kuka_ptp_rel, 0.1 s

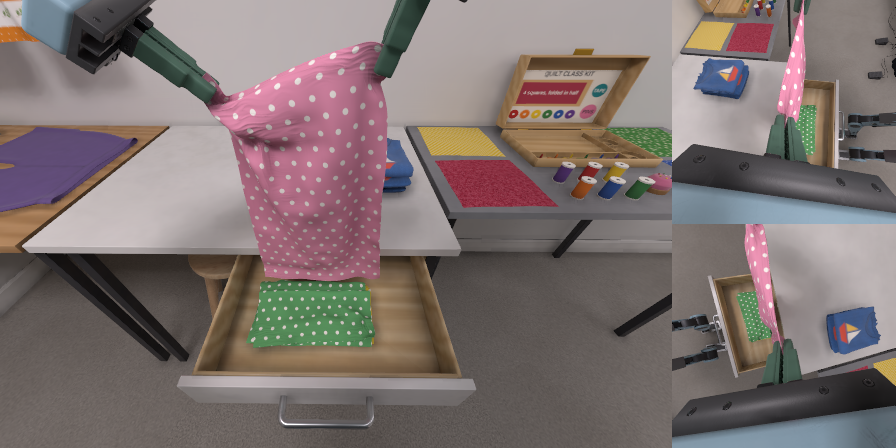R joints 154 21 -79 75 110 -95 -31, 556 -54 1145, 23 30 -93, 97 0 24, 2. L joints 125 38 -45 88 107 -94 -38, 556 151 1120, 16 -68 -71, -97 1 -23, 2. Torso joints 292. Base. Head 0 42. Camera 232 0 1199, 74 0 -67, 0 -100 0

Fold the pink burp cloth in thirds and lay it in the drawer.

R: PTP_REL {A1 -0.36, A2 0.24, A3 -0.03, A4 0.55, A5 -0.22, A6 0.30, A7 0.16}
R: GRIP(0.0)
L: PTP_REL {A1 -1.16, A2 0.37, A3 0.00, A4 1.04, A5 -0.38, A6 0.73, A7 -0.09}
L: GRIP(0.0)
